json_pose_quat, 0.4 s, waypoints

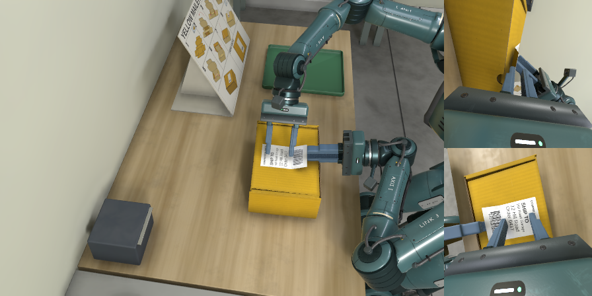R 496 76 96, -1 50 -86, 100 3 1, 46. L 417 80 102, 99 3 -14, 14 -1 99, 14. Base. Camera 504 871 909, 12 -69 -72, -99 -17 0
{"right": {"position": [0.496, 0.076, 0.096], "rotation": [0.185, -0.670, -0.695, -0.183], "gripper": 0.046}, "left": {"position": [0.417, 0.080, 0.102], "rotation": [0.451, 0.530, 0.539, 0.474], "gripper": 0.014}, "base": [0.000, 0.000, 0.000]}

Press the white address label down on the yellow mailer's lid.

{"right": {"position": [0.487, 0.075, 0.101], "rotation": [0.186, -0.672, -0.695, -0.178], "gripper": 0.047}, "left": {"position": [0.424, 0.126, 0.117], "rotation": [0.450, 0.529, 0.541, 0.475]}}
